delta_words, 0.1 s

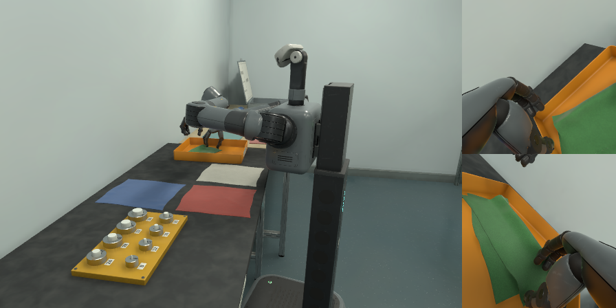R -96 496 1880, -18 98 -1, -98 -18 -10, 44, tips 17 17 123, 26 77 124, 6 78 125, -15 78 121. L -184 382 1693, 0 100 1, 96 0 -28, 45, tips 16 -16 123, 26 -77 125, 6 -78 125, -15 -78 121. Base. Camera 523, 0 28 96, 100 -2 0

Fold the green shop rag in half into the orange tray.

R right 5 down 2 near 2 tipaway 0 open 4t500497501i500500500m500499500r500500500 L right 0t500500500i500501500m500500500r500500500 B500500500
